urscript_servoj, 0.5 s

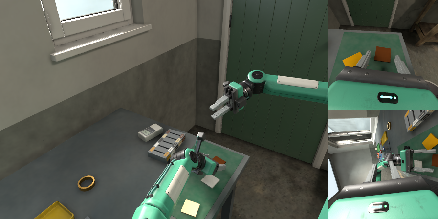R joints 70 104 -67 108 164 -57 9, 472 -461 227, 49 82 -29, -8 -29 -95, 36. L joints 85 -20 -100 62 129 -34 130, 450 -430 19, -26 -78 -57, -95 32 0, 72. Torso joints 424. Camera 258 248 685, 44 -73 -52, -87 -48 -5
servoj([1.2284, 1.8168, -1.1720, 1.8902, 2.8548, -0.9878, 0.1619]) # right
rq_move(171) # right
servoj([1.4769, -0.3516, -1.7531, 1.0838, 2.2567, -0.5956, 2.2636]) # left
rq_move(88) # left
set_torso([0.424])

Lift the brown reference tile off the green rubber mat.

servoj([1.4653, -0.3535, -1.7536, 1.0750, 2.2546, -0.5972, 2.2560]) # left
rq_move(181) # left
